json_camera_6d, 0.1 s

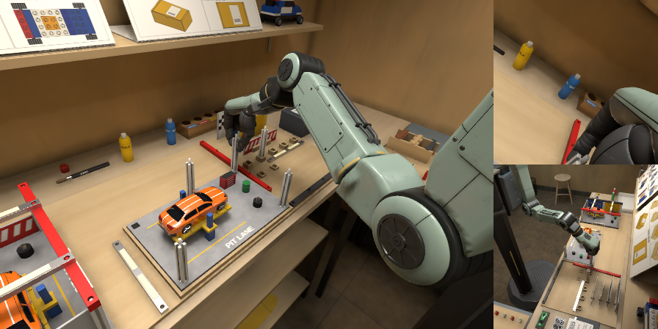R -26 -55 717, -15 77 62, -64 -55 54, 0, tips 19 44 148, 22 71 150, 8 54 76, -13 51 68. Base. Camera 1292, 8 -82 -57
{"arm": {"position": [-0.026, -0.055, 0.717], "rotation": [-0.755, 0.316, -0.575, -0.639, -0.552, 0.536], "gripper": 0.000, "thumb": [0.019, 0.044, 0.148], "index": [0.022, 0.071, 0.150], "middle": [0.008, 0.054, 0.076], "ring": [-0.013, 0.051, 0.068]}, "base": [0.000, 0.000, 0.000]}

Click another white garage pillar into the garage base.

{"arm": {"position": [-0.027, -0.053, 0.719], "rotation": [-0.756, 0.315, -0.574, -0.637, -0.553, 0.537], "gripper": 0.000, "thumb": [0.021, 0.055, 0.145], "index": [0.023, 0.060, 0.146], "middle": [0.008, 0.053, 0.076], "ring": [-0.013, 0.051, 0.067]}, "base": [0.000, 0.000, 0.000]}
